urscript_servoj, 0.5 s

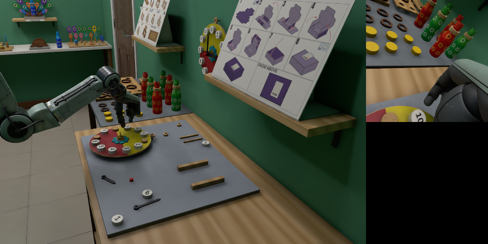R joints 25 7 107 18 -82 -28, 579 -142 80, 0 0 -100, 99 11 0, 22, tips 19 28 148, 20 85 150, 8 53 87, -14 48 79. Torso joints 666. Base. Camera -303 -932 610, 79 45 -42, 51 -86 2
servoj([0.4331, 0.1296, 1.8703, 0.3214, -1.4314, -0.4965])
rq_move(207)
set_thumb([0.019, 0.028, 0.148])
set_index([0.020, 0.085, 0.150])
set_middle([0.008, 0.053, 0.087])
set_ring([-0.014, 0.048, 0.079])
set_torso([0.666])
set_base([0.000, 0.000, 0.0000])

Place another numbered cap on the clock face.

servoj([0.5742, 0.0858, 2.0642, 0.2579, -1.5518, -0.3611])
rq_move(198)
set_thumb([0.019, 0.026, 0.148])
set_index([0.019, 0.087, 0.150])
set_middle([0.008, 0.052, 0.089])
set_ring([-0.014, 0.049, 0.079])
